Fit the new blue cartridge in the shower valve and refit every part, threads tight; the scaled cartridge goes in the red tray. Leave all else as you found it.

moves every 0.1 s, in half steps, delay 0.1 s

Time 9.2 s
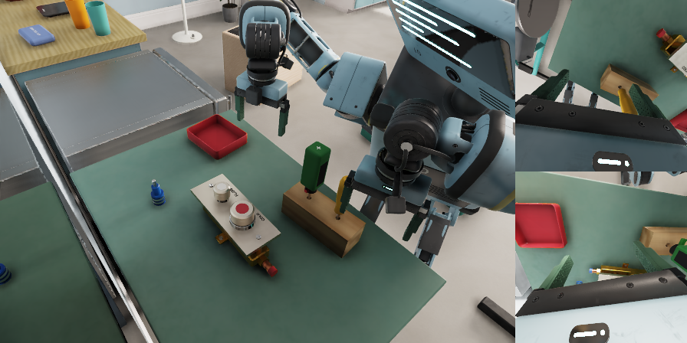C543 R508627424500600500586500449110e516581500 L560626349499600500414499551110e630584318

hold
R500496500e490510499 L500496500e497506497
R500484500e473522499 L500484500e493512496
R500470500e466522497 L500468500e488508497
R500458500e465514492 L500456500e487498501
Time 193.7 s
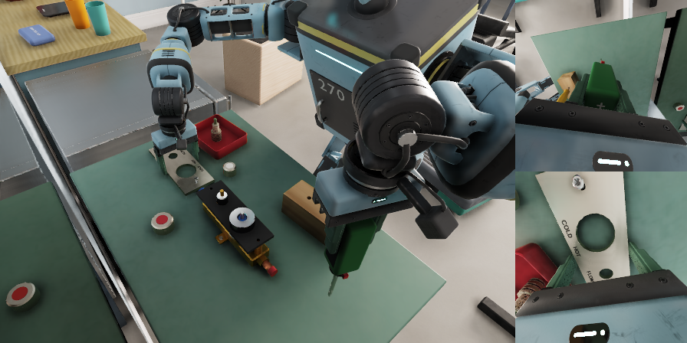C543 R450668430500600500422500438092e451595505 L535597317500600500404500471041e610561321

R507420491e498460499
R514404481
R525404463
R537416448
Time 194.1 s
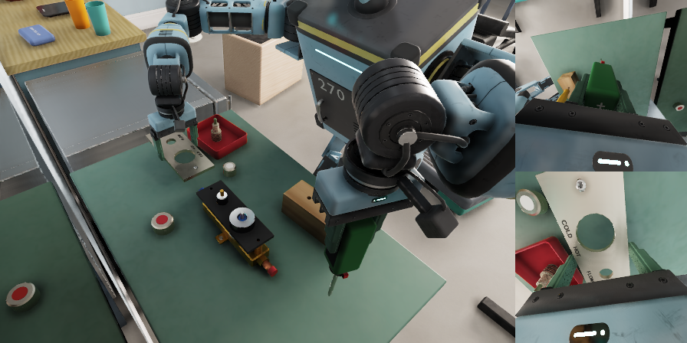C543 R452650427500600500422500438092e451588505 L535597317500600500404500471041e610561321

R547432434
R554446426
R559462421e510474418
R562472418498500499500
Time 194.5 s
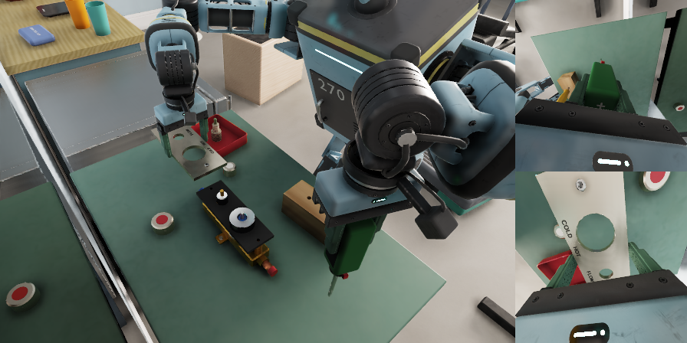C543 R463636413500600501422500438092e451582491 L535597317500600500404500471041e610561321

R563482416
R562492413
R562498413
R563502416
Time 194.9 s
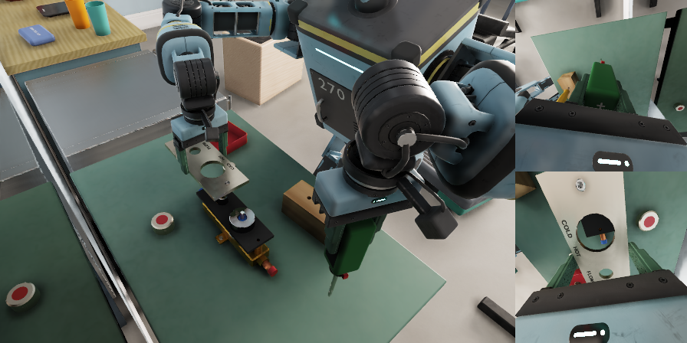C543 R477634394500600500422500438092e456579471 L535597317500600500404500471041e610560321

R562508418
R559514421
R546518438
R530516461
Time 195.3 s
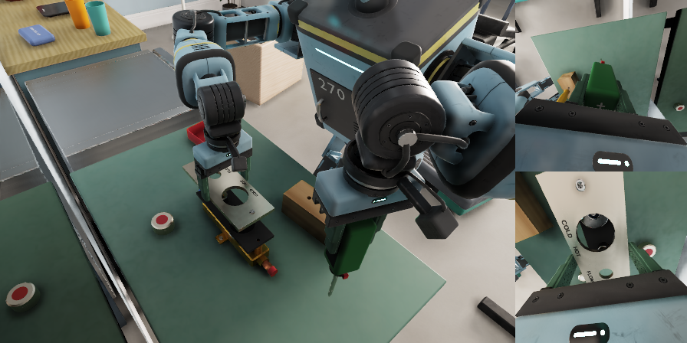C543 R490636376500600500422500438092e466580452 L535597317500600500404500471041e610560321

R511508482
R503502497
hold
hold
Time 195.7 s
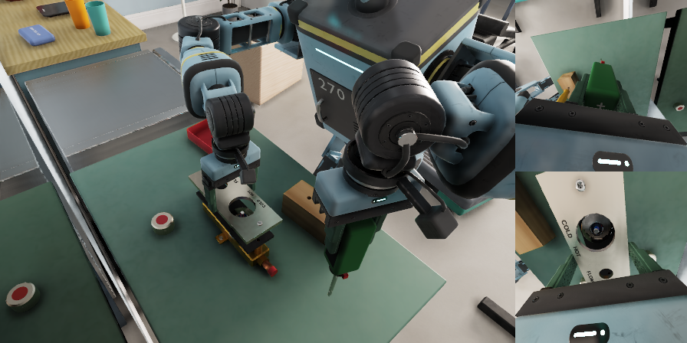C543 R493638373500600500422500438092e470582446 L535597317500600500404500471041e610560321

hold
R500512500
R500526500
R500532500
R498528499
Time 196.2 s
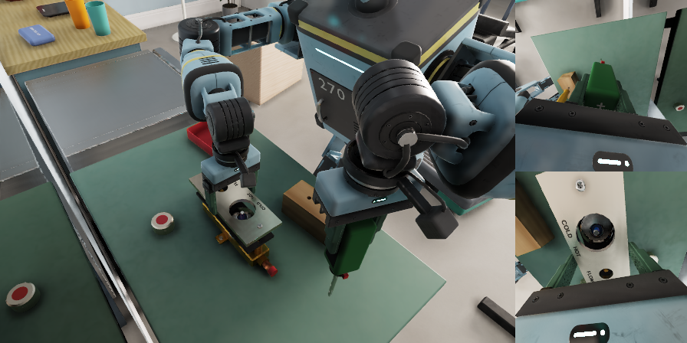C543 R493641373500600500422500438092e470584446 L535597317500600500404500471041e611560321

R499520502e498504499
R501512502e501500496
R500508500e501502498
R500506500
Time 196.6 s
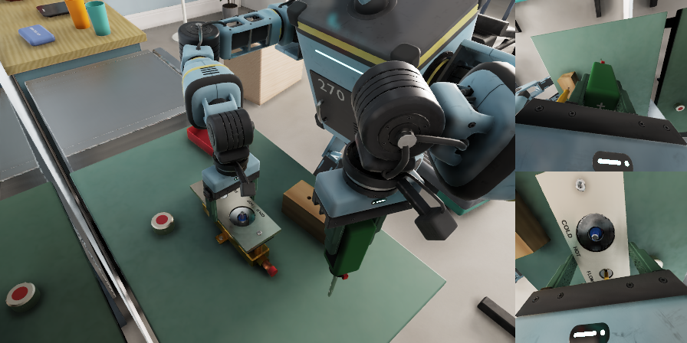C543 R493646373500600500422500438092e470585446 L535597317500600500404500471041e611561321

R501512502
R498508499
R500512500
R502510501
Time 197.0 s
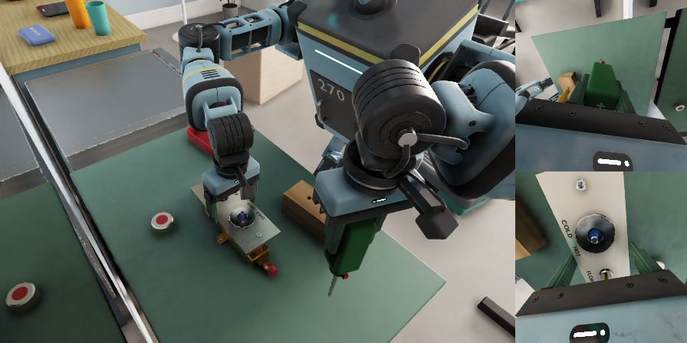C543 R493649373500600500422500438092e469587446 L535597317500600500404500471041e610561321

hold
hold
R500498500500500500500
hold
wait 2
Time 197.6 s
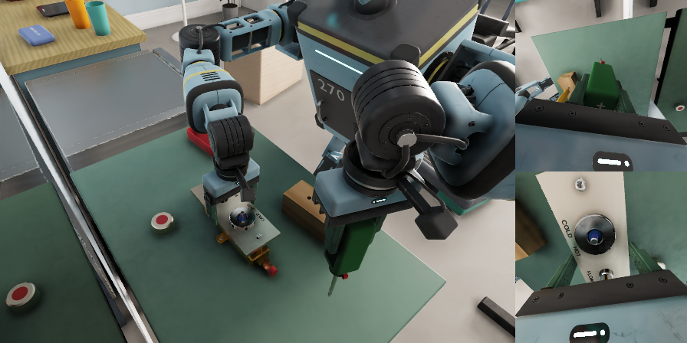C543 R493650373500600500422500438092e470587446 L535597317500600500404500471041e610561321

R500500500500500500515
hold
hold
hold
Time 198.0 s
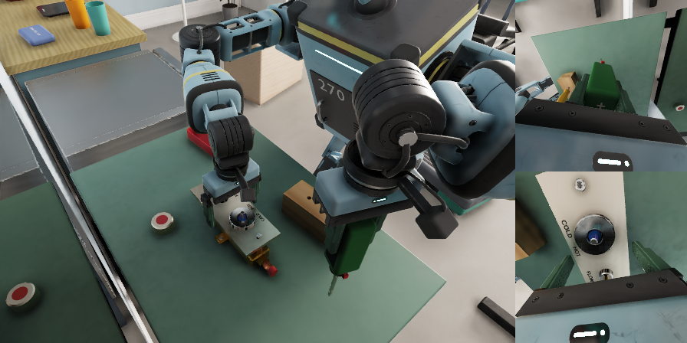C543 R493650373500600500422500438107e470587446 L535597317500600500404500471041e610561321

R502492501 L495498509504500501500
R501476502 L483500533513500504500
R502456501492500498475 L467500559525500507500
R505440495477500494500 L452500584539500511500
